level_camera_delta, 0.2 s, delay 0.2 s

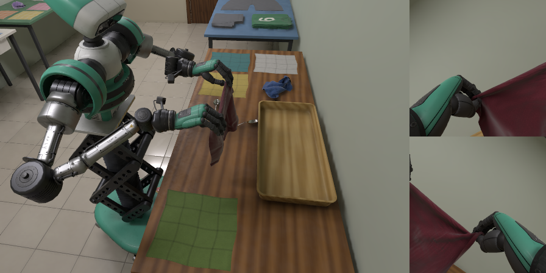R 28 531 644, 77 64 -1, 64 -77 -2, 0, tips 15 55 118, 24 53 125, 4 55 124, -12 49 122, -27 51 109. L 65 528 883, 73 64 -23, -64 76 10, 0, tips 15 -50 120, 23 -57 126, 4 -56 126, -12 -48 121, -28 -50 109. Base. Camera 1680, -2 66 75, 100 3 0

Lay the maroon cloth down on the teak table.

R498497506499500500500t505520487i494481491m501491495r500501500l500500500 L498499506499500500500t505476485i497524489m501512494r500500500l500500500 B500500500
